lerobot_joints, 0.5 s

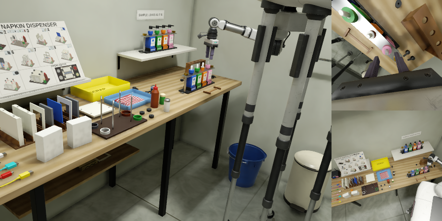R joints 40 87 -79 109 90 -101 157, 697 115 192, 0 0 -100, 100 4 0, 43. Torso joints 659. Base. Camera -1061 1085 581, 86 -34 -38, -33 -94 8
{"j1.pos": 39.8, "j2.pos": 86.7, "j3.pos": -79.2, "j4.pos": 109.4, "j5.pos": 90.3, "j6.pos": -101.1, "j7.pos": 157.2, "grip.pos": 39, "t1.pos": 658.6, "forward.pos": 0.0, "left.pos": 0.0, "turn_left.pos": 0.0}

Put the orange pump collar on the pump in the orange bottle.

{"j1.pos": 39.7, "j2.pos": 88.3, "j3.pos": -78.8, "j4.pos": 109.1, "j5.pos": 92.1, "j6.pos": -101.1, "j7.pos": 157.3, "grip.pos": 39, "t1.pos": 658.6, "forward.pos": 0.1, "left.pos": -0.1, "turn_left.pos": 0.0}
